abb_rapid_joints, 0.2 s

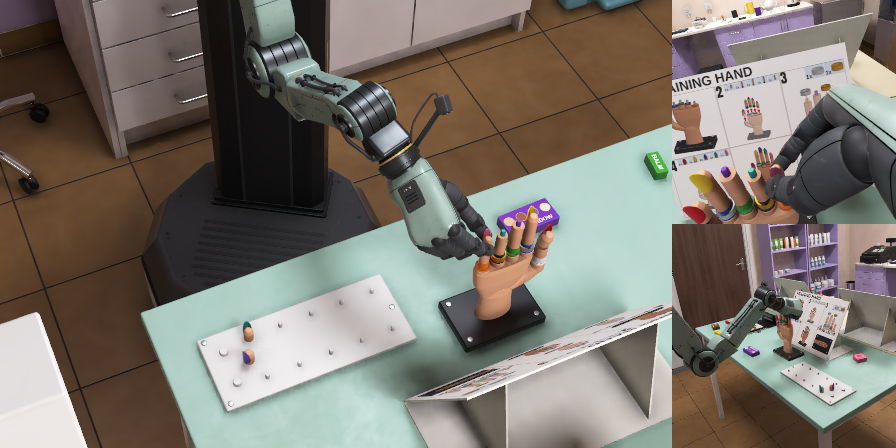R joints -36 17 108 14 -71 46, 544 460 226, -10 70 -71, 99 15 0, 0, tips 20 42 149, 22 69 150, 8 54 76, -13 52 68. Torso joints 669. Base. Camera 1562 367 1562, -60 -8 -79, -14 99 1
MoveAbsJ [-36.0,17.1,108.5,13.7,-71.3,45.5], vmax, fine, tool0;
g_MoveTo 0.4;
Set_thumb [20.0,41.9,148.7];
Set_index [21.7,69.2,150.5];
Set_middle [8.3,53.7,75.9];
Set_ring [-13.5,52.2,67.6];
Set_torso [669.1];
Set_base [0.0,0.0,0.0];

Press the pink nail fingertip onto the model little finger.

MoveAbsJ [-36.0,16.9,107.9,13.7,-70.7,45.4], vmax, fine, tool0;
g_MoveTo 0.0;
Set_thumb [22.1,58.8,143.5];
Set_index [24.4,52.5,144.5];
Set_middle [8.3,53.7,75.8];
Set_ring [-13.4,52.3,67.6];
